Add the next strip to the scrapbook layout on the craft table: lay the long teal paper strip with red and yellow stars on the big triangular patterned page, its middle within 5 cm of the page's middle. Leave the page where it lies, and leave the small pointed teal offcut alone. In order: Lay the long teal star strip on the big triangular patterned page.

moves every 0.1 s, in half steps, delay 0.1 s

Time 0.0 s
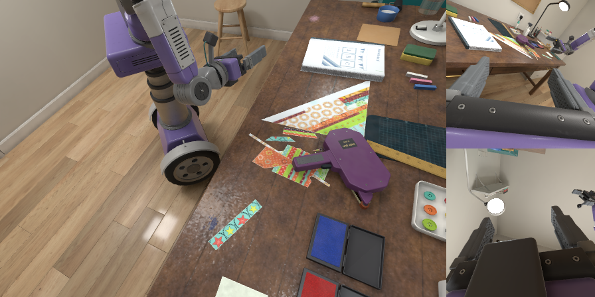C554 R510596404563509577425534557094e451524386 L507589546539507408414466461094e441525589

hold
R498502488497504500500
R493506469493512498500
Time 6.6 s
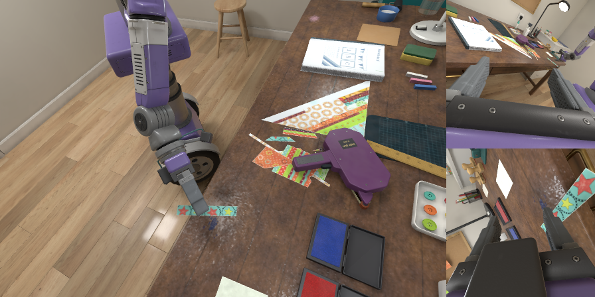C554 R475627299543555429471583547066e459533384 L507589546539507408414466461094e441525589

R469498510497462497500
R469500512497462497500
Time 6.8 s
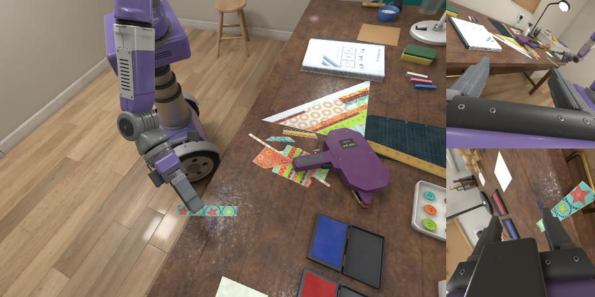C554 R471627300553554435465584542066e454534382 L507589546539507408414466461094e441525589

R469500512497462497500
R466502512497462497500
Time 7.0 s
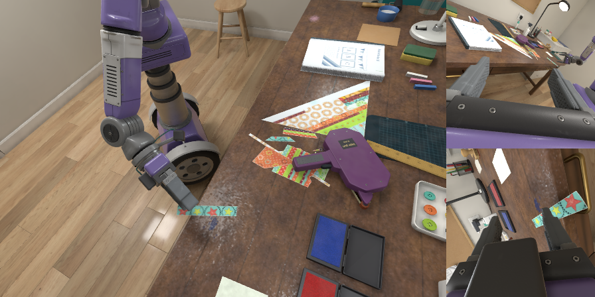C554 R468626301562553443461585536066e450536379 L507589546539507408414466461094e441525589

R466502512497462497500
R466502512499462496500
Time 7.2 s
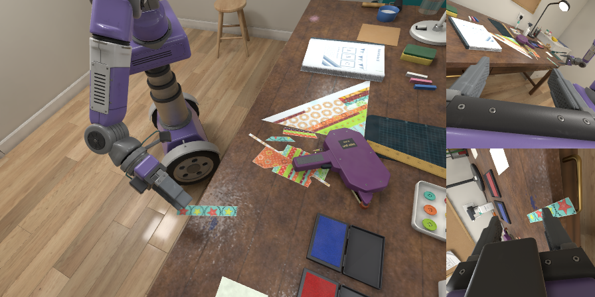C554 R465626303570552452457585529066e446539377 L507589546539507408414466461094e441525589

R463506512499462496500
R460510512499462496500
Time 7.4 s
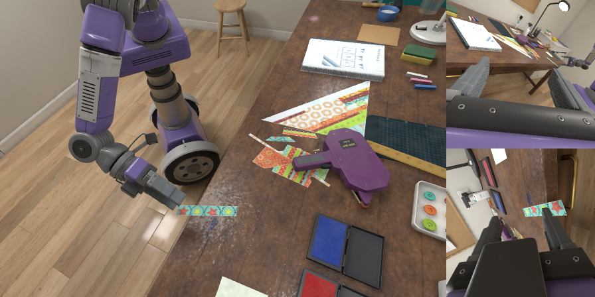C554 R461627304577551462455586523066e441543375 L507589546539507408414466461094e441525589

R457520514499462496500
R455528514499462496500
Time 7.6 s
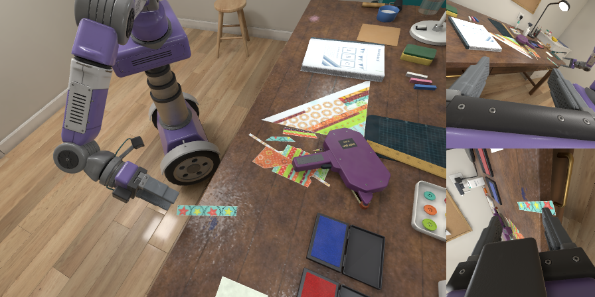C554 R457628305583549473453587516066e436549372 L507589546539507408414466461094e441525589

R459532513499468496500
R466528509497476497500
